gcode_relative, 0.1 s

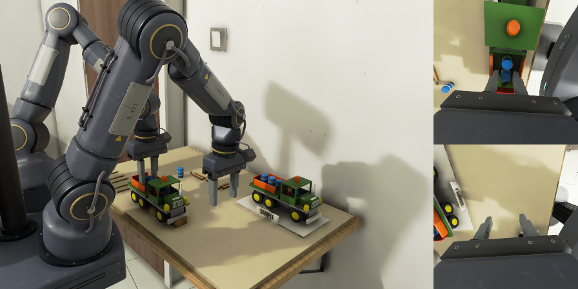R 403 -259 109, 0 1 -100, -100 0 0, 60. L 328 -11 98, 0 -1 -100, -100 0 0, 30. Base. Camera -162 -840 531, 64 69 -33, 74 -67 2

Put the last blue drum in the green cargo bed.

T2 G91 G1 X3.1 Y0.9 Z11.4
